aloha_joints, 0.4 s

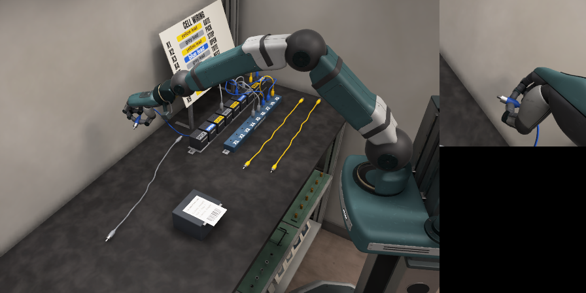R joints 13 40 81 5 -4, 780 -160 270, 28 -11 -96, 94 -17 29, 2, tips 18 33 107, 19 55 109, 6 45 63. Torso joints 730. Base. Camera 403 854 1027, 9 -77 -63, -99 -11 0
[0.235, 0.698, 1.419, 0.081, -0.070, 0.02, 0.018, 0.033, 0.107, 0.019, 0.055, 0.109, 0.006, 0.045, 0.063, 0.730, 0.000, 0.000, 0.000]

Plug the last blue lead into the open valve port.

[0.255, 0.519, 1.512, 0.088, -0.523, 0.00, 0.018, 0.045, 0.099, 0.022, 0.037, 0.097, 0.006, 0.044, 0.063, 0.730, 0.000, 0.000, 0.000]
